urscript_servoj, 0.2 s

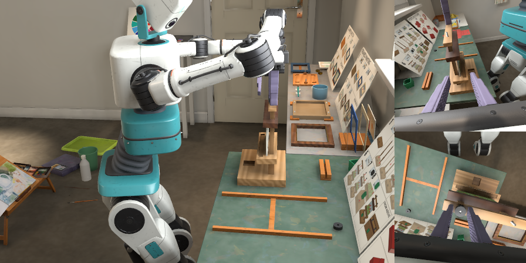R joints 111 25 -90 93 -71 98 -102, 443 -84 301, 0 0 -100, 16 99 1, 35. L joints 77 50 -75 65 140 -92 90, 496 196 237, -24 -83 -50, -96 27 0, 50. Torso joints 345. Base. Camera 62 -1485 796, 8 92 -38, 99 -11 -4
servoj([1.9343, 0.4425, -1.5655, 1.6293, -1.2336, 1.7034, -1.7725]) # right
rq_move(185) # right
servoj([1.3393, 0.8661, -1.3040, 1.1336, 2.4464, -1.6054, 1.5693]) # left
rq_move(155) # left
set_torso([0.345])
set_base([0.000, 0.000, 0.0000])

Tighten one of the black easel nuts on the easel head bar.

servoj([1.9021, 0.4346, -1.5283, 1.6219, -1.2591, 1.7355, -2.2355]) # right
servoj([1.3375, 0.8651, -1.3045, 1.1314, 2.4461, -1.6052, 1.5665]) # left
set_torso([0.346])
set_base([0.000, 0.000, -0.0001])
